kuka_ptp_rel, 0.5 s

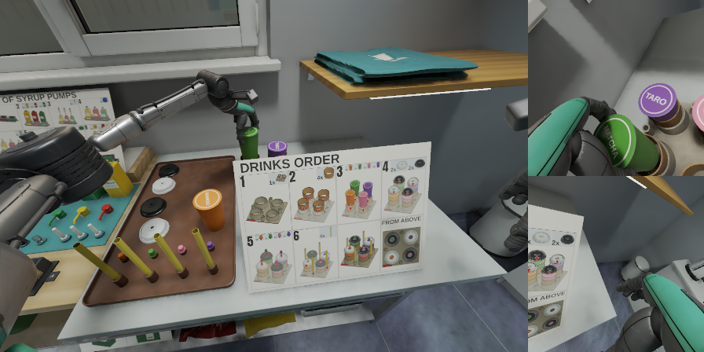R joints 77 77 -48 136 64 -102 76, 426 -284 235, 0 0 -100, 89 -46 0, 96, tips 15 -12 123, 21 106 124, 4 106 125, -13 107 122, -28 104 102. L joints 93 40 -75 65 73 -60 13, 706 248 169, 2 0 -100, -98 21 -2, 64, tips 15 -7 124, 24 -86 125, 7 -86 125, -10 -43 56, -22 -42 50. Torso joints 223. Base. Camera 152 24 483, 73 23 -64, 27 -96 -4

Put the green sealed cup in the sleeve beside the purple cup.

R: PTP_REL {A1 -0.12, A2 0.10, A3 -0.06, A4 0.07, A5 -0.06, A6 0.14, A7 0.05}
L: PTP_REL {A1 -4.99, A2 -0.22, A3 -2.31, A4 -0.83, A5 -1.48, A6 6.72, A7 0.76}
L: GRIP(49.1)
